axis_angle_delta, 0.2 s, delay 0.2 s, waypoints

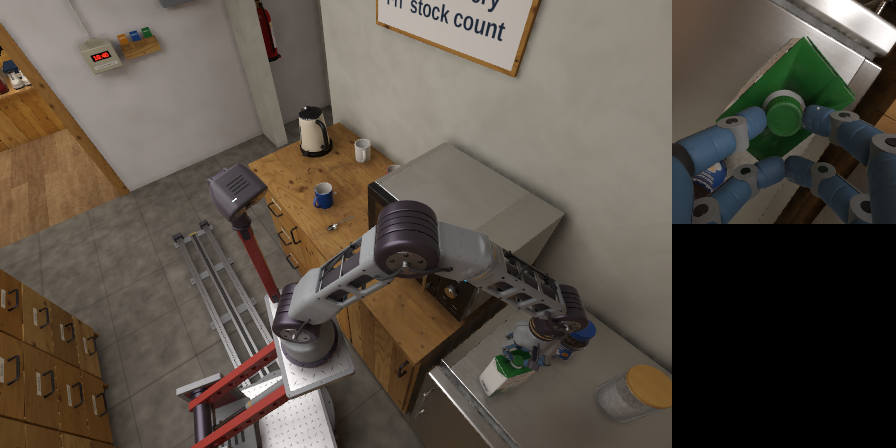R 750 -268 1062, -1 0 -100, -70 72 1, 21, tips 18 -18 146, 18 19 146, -18 6 142, -18 -6 142. Base. Camera 269 -431 1978, 15 64 -75, 94 -33 -9

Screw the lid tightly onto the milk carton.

position: 0.0 0.0 -0.1; rotation: 0.05 -0.02 -1.00 0.5; gripper: 0.7; thumb: 0.0 1.4 -0.5; index: 0.0 -2.0 -0.8; middle: 0.0 -0.6 -0.3; ring: 0.0 0.6 -0.3
base: 0.0 0.0 0.0
